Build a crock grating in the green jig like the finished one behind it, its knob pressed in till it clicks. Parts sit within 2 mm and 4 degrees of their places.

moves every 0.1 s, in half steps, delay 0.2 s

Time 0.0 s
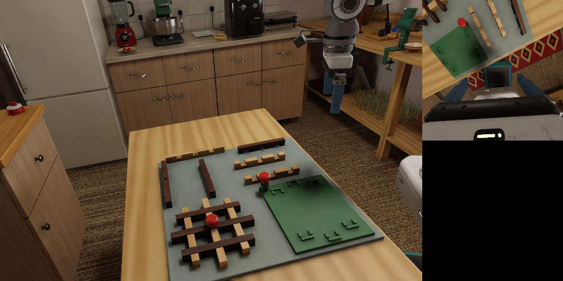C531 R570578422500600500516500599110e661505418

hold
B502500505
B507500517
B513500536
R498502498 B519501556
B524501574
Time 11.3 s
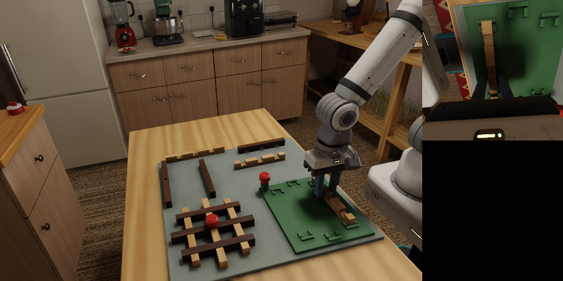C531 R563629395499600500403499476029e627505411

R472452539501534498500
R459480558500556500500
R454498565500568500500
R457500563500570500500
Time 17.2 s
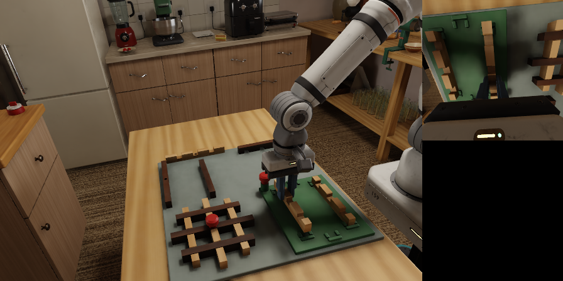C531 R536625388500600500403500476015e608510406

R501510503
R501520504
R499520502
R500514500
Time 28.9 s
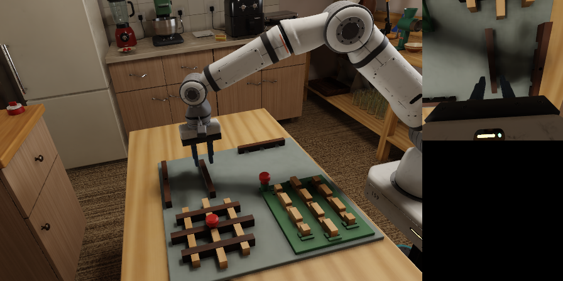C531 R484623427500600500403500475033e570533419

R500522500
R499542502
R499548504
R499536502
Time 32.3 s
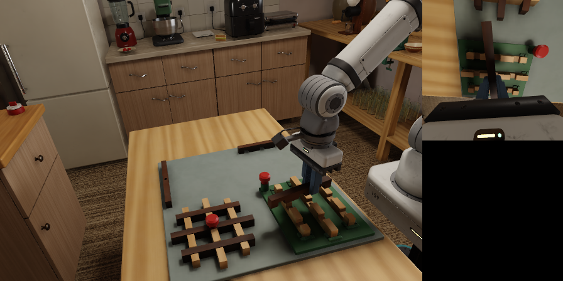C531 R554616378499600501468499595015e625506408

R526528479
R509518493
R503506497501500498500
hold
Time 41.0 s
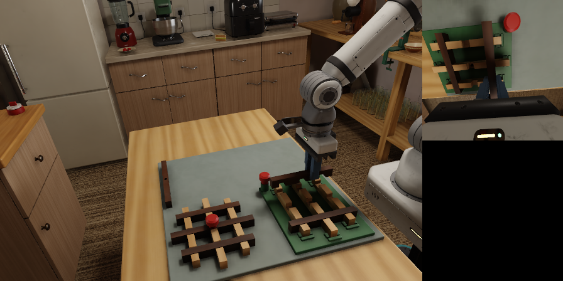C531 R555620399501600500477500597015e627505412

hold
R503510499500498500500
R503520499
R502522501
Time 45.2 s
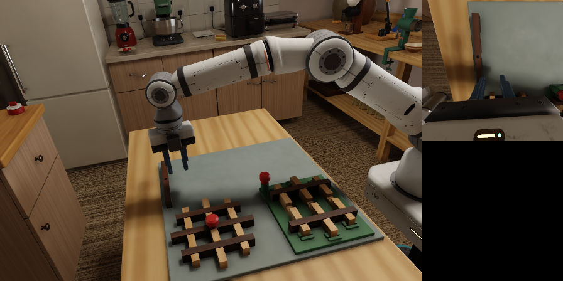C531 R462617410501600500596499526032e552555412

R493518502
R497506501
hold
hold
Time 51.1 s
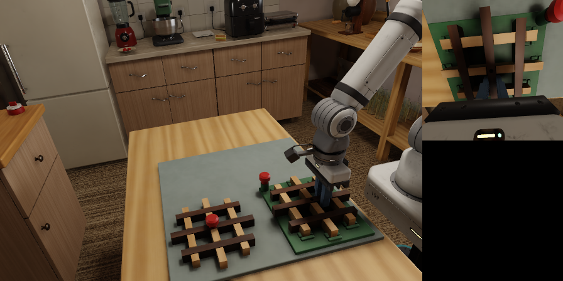C531 R558630386499600499477500597016e621506407

R502504501500500500513
hold
hold
hold
hold
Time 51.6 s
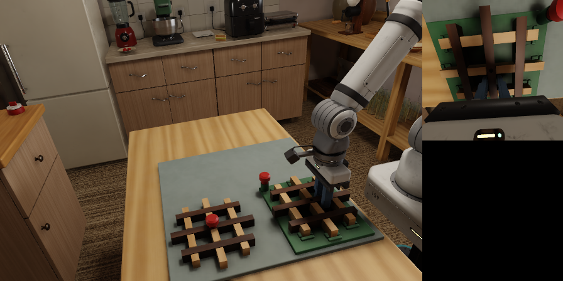C531 R558630386500600500476500597025e621507407

hold
R498480499500500500518
R498460499
R500434500
R494422504
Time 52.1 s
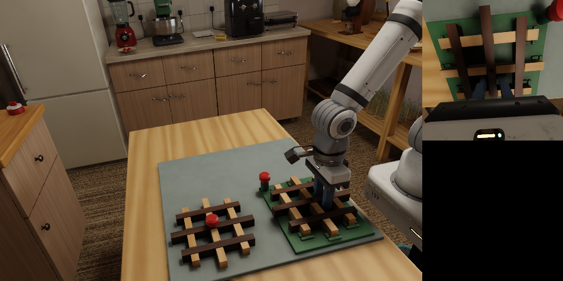C531 R558629386500600500476500597030e622506408

R464436517
R433466534
R405490548
R396498555
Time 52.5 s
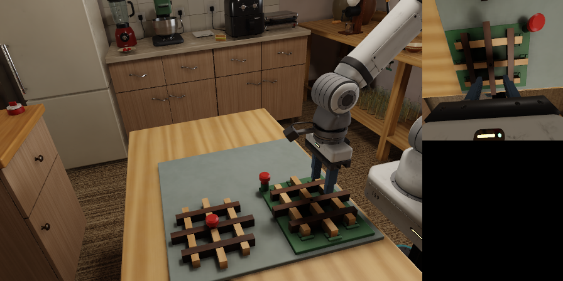C531 R554614389499600499476500597047e627505410

R401504554
R411506550
R435508535
R461508522
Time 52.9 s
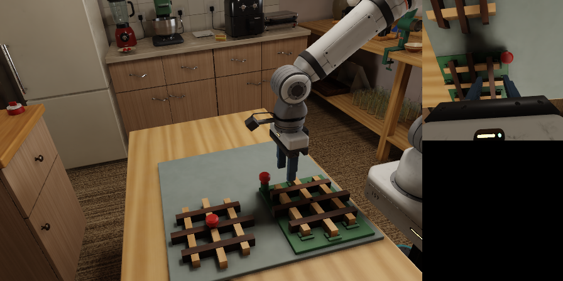C531 R533614400500600499477501597047e610509410

R482506509502500501500
hold
hold
R500498500
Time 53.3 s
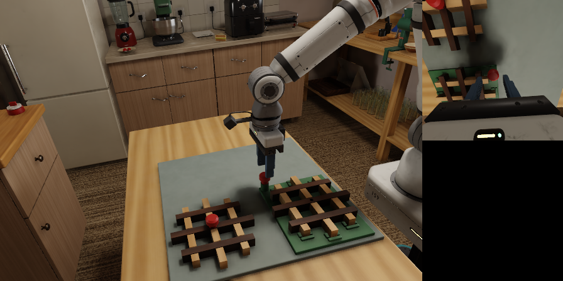C531 R526615404500600500477500597047e605511411

R500502500
R500518500
R502534501
R501538503
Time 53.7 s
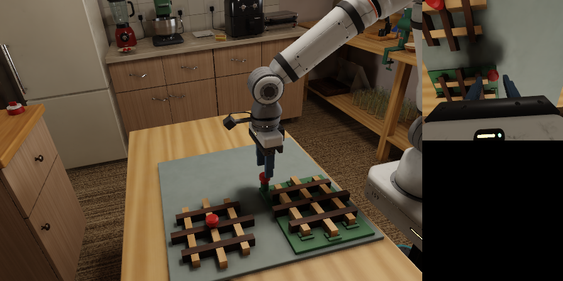C531 R526616404500600500477500597047e605511410

R501530503
R500516500
hold
hold
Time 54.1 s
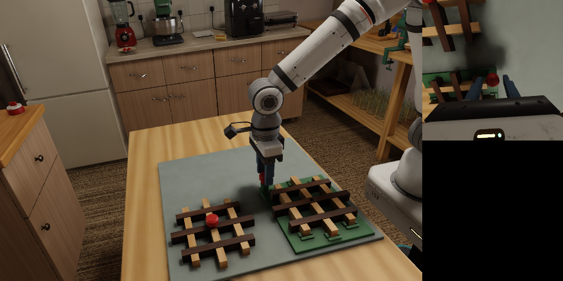C531 R526623404500600500477500597047e601512410

R500500500500500500460
R500500500500500500460
R500500500500500500460
R502500501500500500462
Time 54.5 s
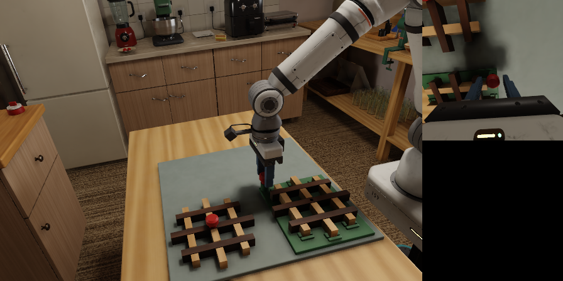C531 R526623404500600500477500597042e601512410

hold
R500500500
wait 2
R500488500
R500474500
R500464500
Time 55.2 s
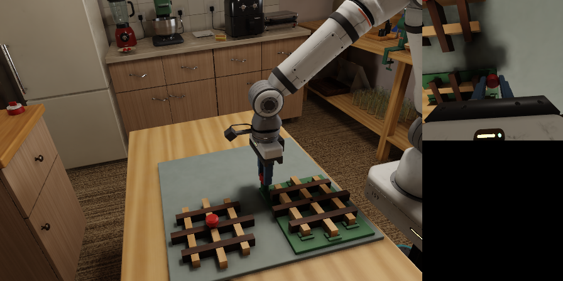C531 R526623404500600500477500597029e601512410

R503460499
R520456486
R543458468
R569470448
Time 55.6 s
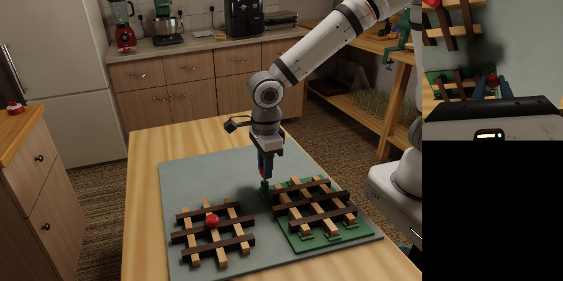C531 R526617404500600500477500597029e605511411

R586488435
R591502434
R582510442
R557516458
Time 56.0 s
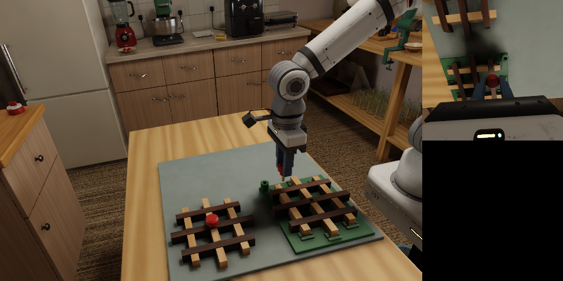C531 R539611394500600501477499597029e618507409

R531520477
R511514491
hold
hold
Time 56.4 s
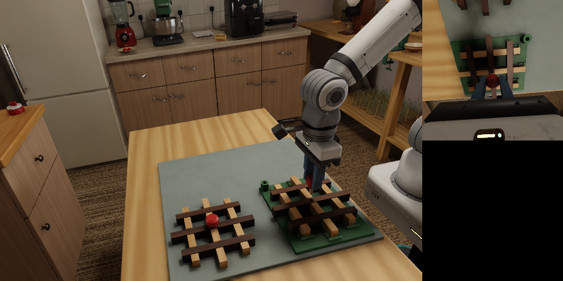C531 R552614385500600500477500597029e625506409

hold
R500510500
R500520500
R500520500
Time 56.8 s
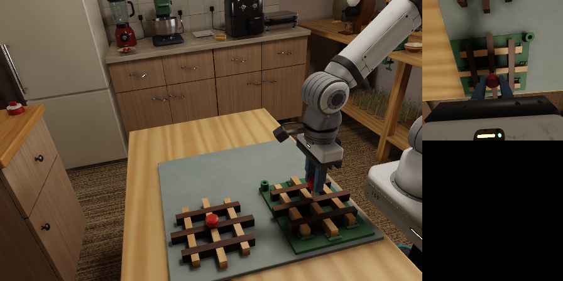C531 R552615385500600500477500597029e625506409

R501514503
R502512501
R500510500
R500506500
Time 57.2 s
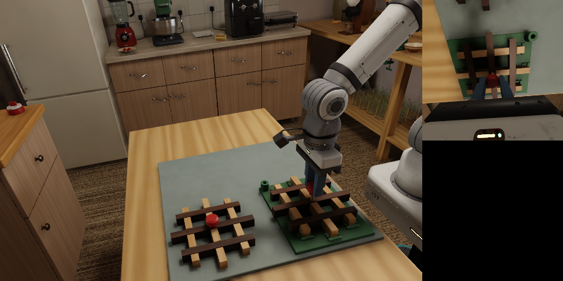C531 R552618385500600500476500597029e623506408

hold
hold
R500508500
R500514500
R500518500
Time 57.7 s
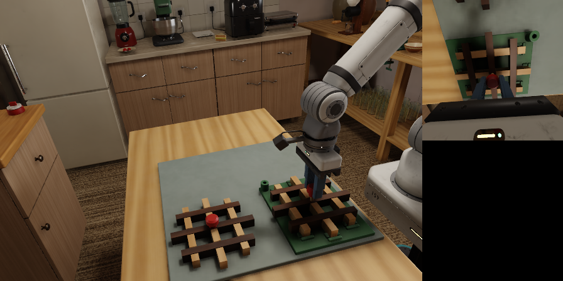C531 R552619385500600500477500597029e622506408

R500516500
R502514501
R502512501
R502514501
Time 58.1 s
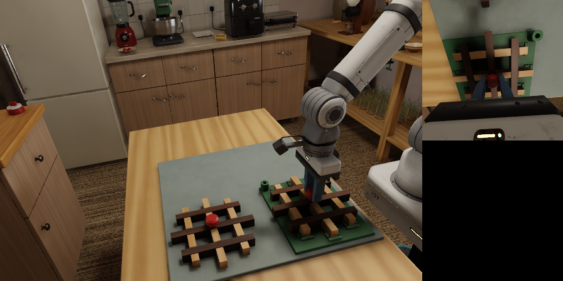C531 R552623385500600500477500597029e620507407

R502518501
R502518501
hold
R502506501
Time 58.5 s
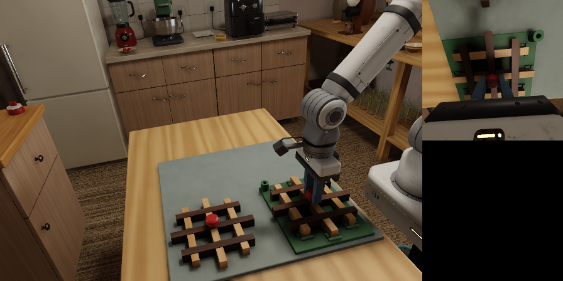C531 R552623385499600500476500597029e620507407

R502498501
R502492501
R502488501
hold
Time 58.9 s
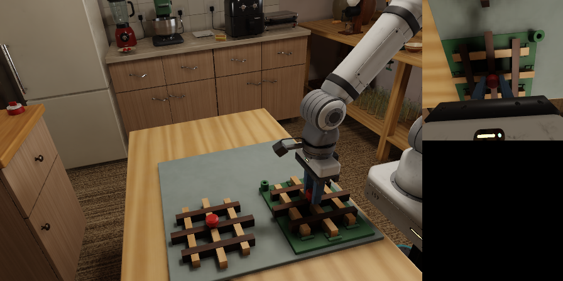C531 R551624385500600500477500597029e620507407

hold
R502498501
hold
hold
R500502500
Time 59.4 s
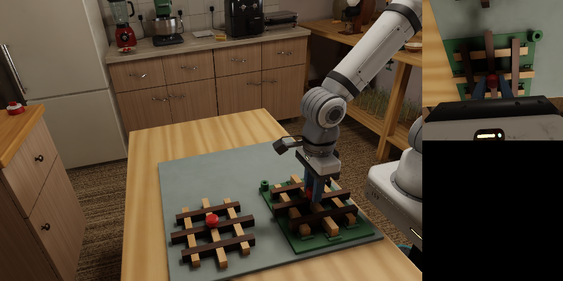C531 R552622385500600500477500597029e621506407

R500504500
R502508501
R502508501
hold
R501504503
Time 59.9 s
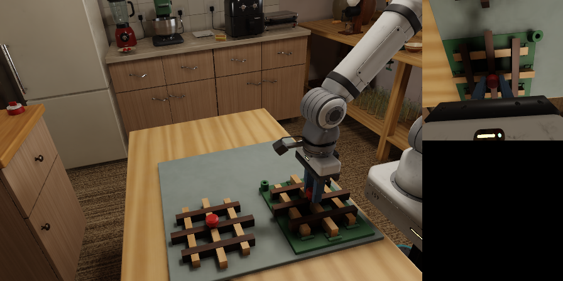C531 R552623385499600501477499597029e620507407

hold
hold
hold
R502500501500500500515
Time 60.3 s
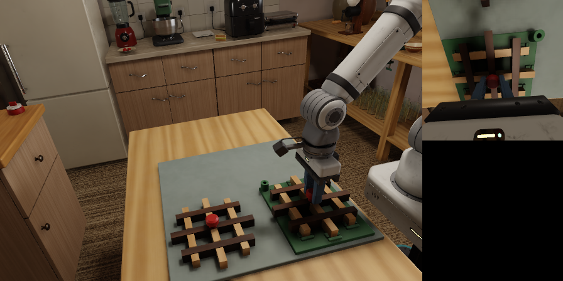C531 R552624385500600500476500597029e620507407

hold
hold
hold
hold
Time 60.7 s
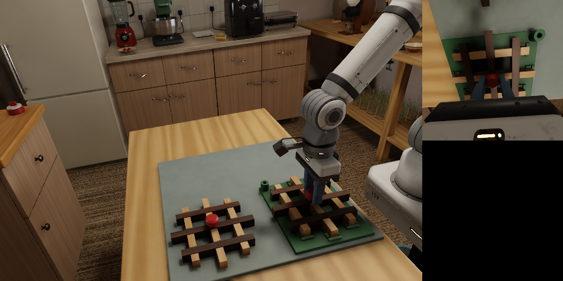C531 R552624385500600499477501597040e620507407

hold
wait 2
R500478500500500500536
R500452500
R500418500
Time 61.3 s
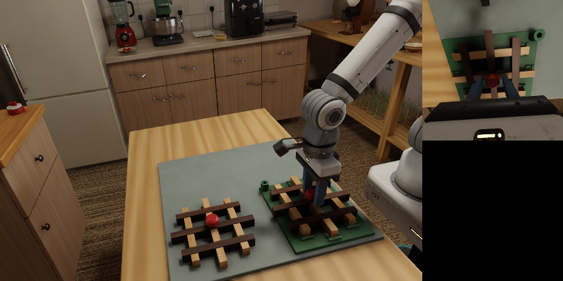C531 R552624385500600499476500597044e620507407

R498396499
R498408499
R500438500
R500470500
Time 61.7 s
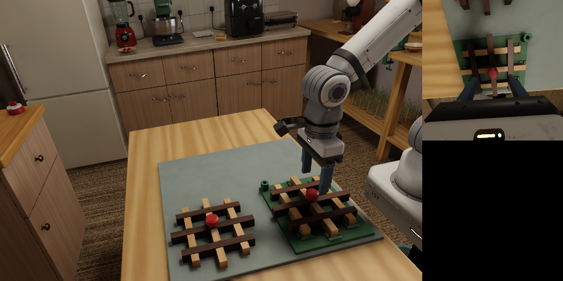C531 R552608385500600499476500597073e629505410

hold
hold
hold
hold
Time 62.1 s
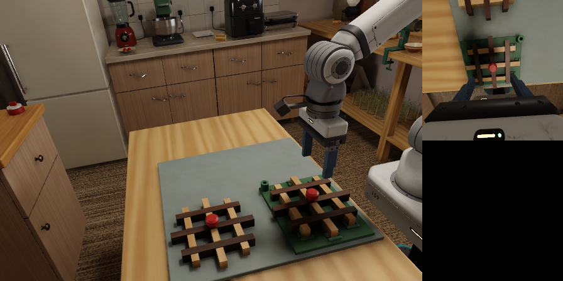C531 R552600385500600499476500597080e633505411

hold
hold
hold
hold
